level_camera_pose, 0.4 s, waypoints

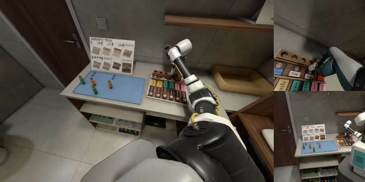R 313 424 637, 0 100 0, 48 0 88, 12, tips 15 33 124, 22 61 125, 4 60 123, -10 40 66, -22 39 59. Base. Head -32 47. Camera 579, 2 76 65, 100 -2 0
R578606409500600500548500588012t500500500i500500500m500500500r500500500l500500500 B500500500 E500500

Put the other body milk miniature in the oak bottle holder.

R591607413512599506547489587000t500506498i500497499m500497499
